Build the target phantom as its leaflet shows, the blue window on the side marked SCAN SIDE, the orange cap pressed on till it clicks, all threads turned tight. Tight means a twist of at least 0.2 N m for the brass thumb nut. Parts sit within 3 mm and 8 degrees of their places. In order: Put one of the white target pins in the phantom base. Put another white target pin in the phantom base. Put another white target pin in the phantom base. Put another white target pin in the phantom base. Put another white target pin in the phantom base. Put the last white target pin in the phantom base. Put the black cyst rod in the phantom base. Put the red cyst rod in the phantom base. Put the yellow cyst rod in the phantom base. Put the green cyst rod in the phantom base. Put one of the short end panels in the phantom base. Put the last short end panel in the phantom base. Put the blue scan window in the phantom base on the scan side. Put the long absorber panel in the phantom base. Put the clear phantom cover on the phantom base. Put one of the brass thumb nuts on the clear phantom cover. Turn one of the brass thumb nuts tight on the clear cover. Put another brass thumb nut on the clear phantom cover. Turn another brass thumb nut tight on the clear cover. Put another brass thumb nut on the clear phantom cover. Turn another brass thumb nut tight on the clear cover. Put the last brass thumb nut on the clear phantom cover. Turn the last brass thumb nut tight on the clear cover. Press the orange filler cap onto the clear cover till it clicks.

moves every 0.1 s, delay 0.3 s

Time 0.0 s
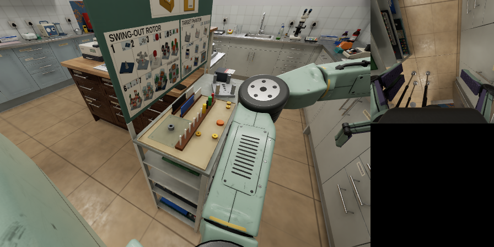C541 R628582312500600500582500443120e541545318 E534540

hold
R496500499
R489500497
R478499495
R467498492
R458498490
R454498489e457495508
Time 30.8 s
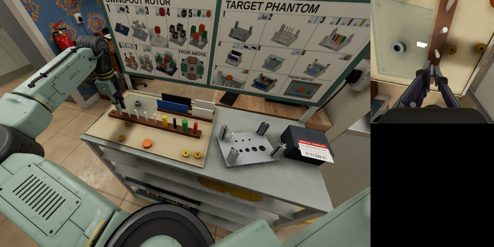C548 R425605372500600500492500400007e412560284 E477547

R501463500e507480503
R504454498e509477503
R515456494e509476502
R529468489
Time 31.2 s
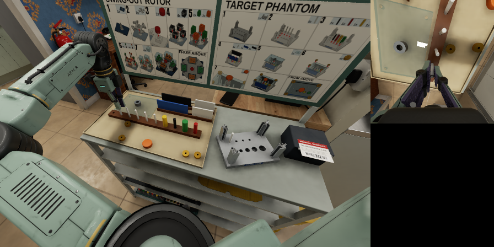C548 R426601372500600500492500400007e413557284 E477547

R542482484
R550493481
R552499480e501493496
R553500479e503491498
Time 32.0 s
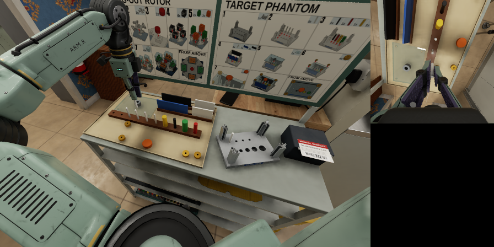C548 R456582360499600501492501400007e417543282 E477547

R555500479e512490512
R554501479e512498519
R554501480e514504526
R554501480
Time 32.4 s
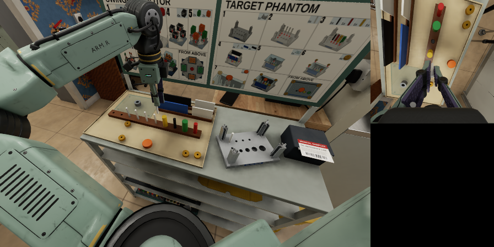C548 R477582352499600501492501400007e420540284 E477547

R554501479e521501528
R553502479e524503531
R553505480e527501530
R553506480e531505533
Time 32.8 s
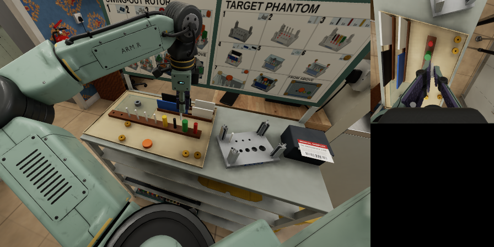C548 R502582341499600500492500400007e429539297 E477547

R553509480e534505532
R552513480e536503529
R547520482e535512530
R541526484e533516527
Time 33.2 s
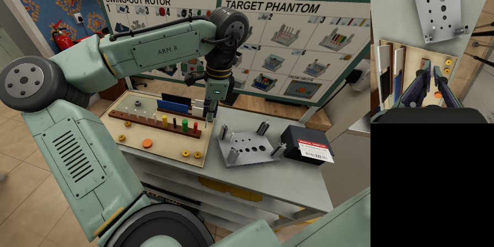C548 R522583334499600500492500400007e438540307 E477547

R527527490
R512522495
R503515499
R500510500
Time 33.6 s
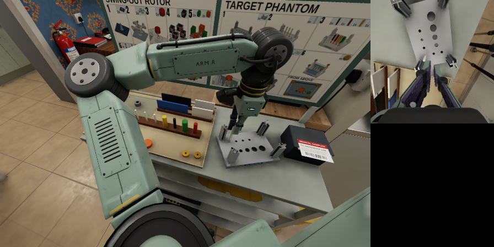C548 R544593325499600500492500400007e456545321 E477547

R500505501
R500502500
R500501500
hold
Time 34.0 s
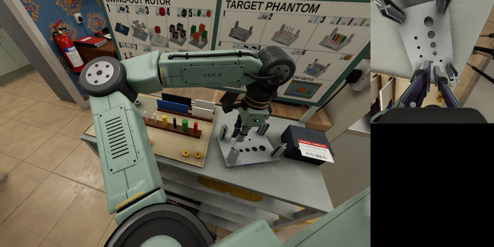C548 R546599324500600500492500400007e456547322 E477547

hold
hold
R500505500
R500511500
R500514500
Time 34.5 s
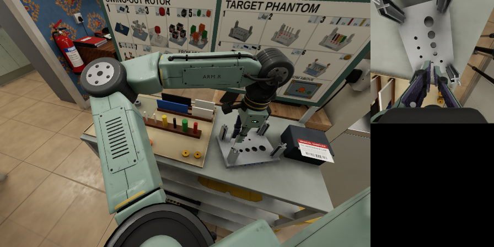C548 R546599324500600500492500400007e456547322 E477547

R500513500
R500508500
hold
hold
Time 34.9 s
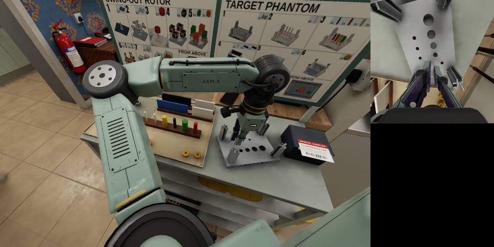C548 R546605324500600500492500400007e456550323 E477547

R500502501500500500510
R500502501500500500509e499498499
Re499498499
hold
hold
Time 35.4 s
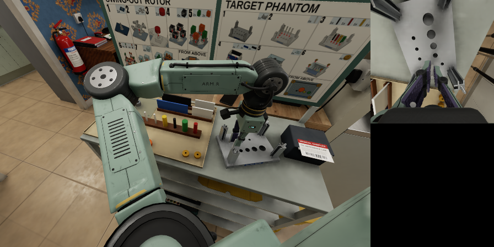C548 R546605324500600500491500400008e456550323 E477547

hold
R500495500
R500485500
R499471500
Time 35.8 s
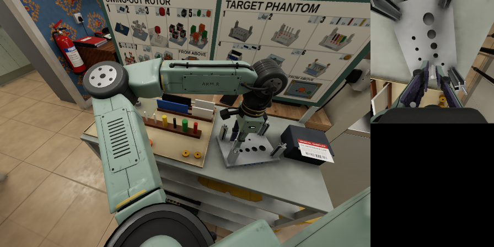C548 R546605324500600500492500400016e456549323 E477547

R498457501e501480492
R490452504
R476455509
R462466514
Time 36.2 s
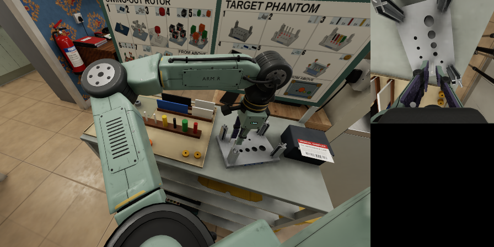C548 R546596324500600500492500400016e456545321 E477547

R453480518e467504482
R449491521e464510481
R446497522e464514480
R446500521e465507474
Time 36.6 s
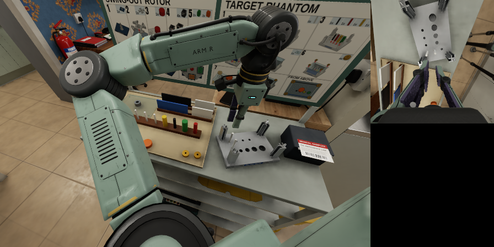C548 R534580329500600500491501400016e446543314 E477547

R446501521e468499469
R445500521e472503472
R446500521e476501472
R447501522e480497472
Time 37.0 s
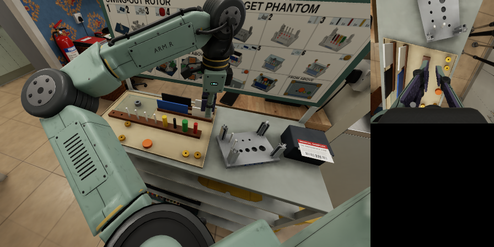C548 R515578337501600500491500400016e434546307 E477547

R445500522e482501476
R445501521e486499478
R447502521e489495478
R448503521e491499484
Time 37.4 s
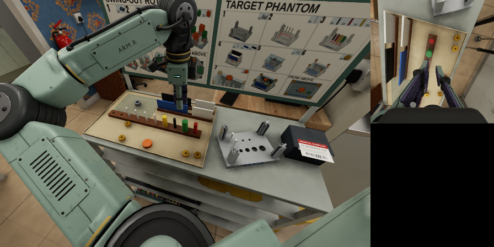C548 R492578346500600500491500400016e423546295 E477547

R447504521e492506490
R447508521e493510495
R448511521e494511497
R450517520e496504496
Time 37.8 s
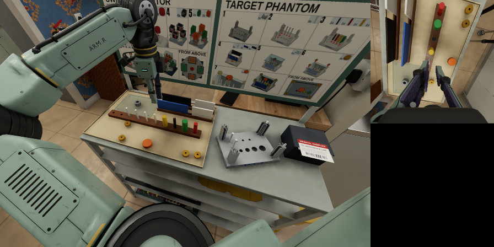C548 R466579356500600500491500400016e417547285 E477547

R454524518e497501495
R465526514e497504498
R481525508
R493520504
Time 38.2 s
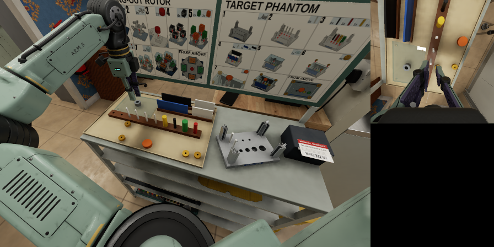C548 R446583364501600500492500400016e415550284 E477547

R499513502
R501507500
R500504500
R500502500
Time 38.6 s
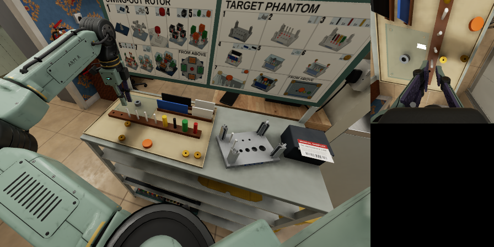C548 R436594368500600500492500400016e414554283 E477547

hold
hold
hold
R500509500
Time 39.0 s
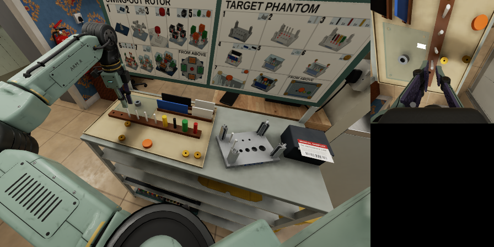C548 R436596368500600500492500400016e413555283 E477547

R499518501
R499522501e497508499
R500520500
R500512499
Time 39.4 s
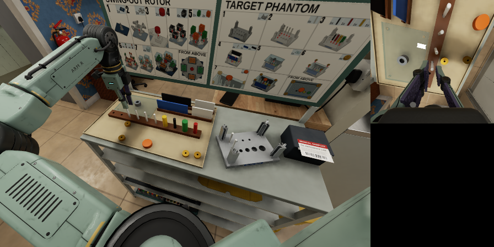C548 R436599368500600500492500400016e413557283 E477547

hold
R500500500
R500499500500500500484
R500500500
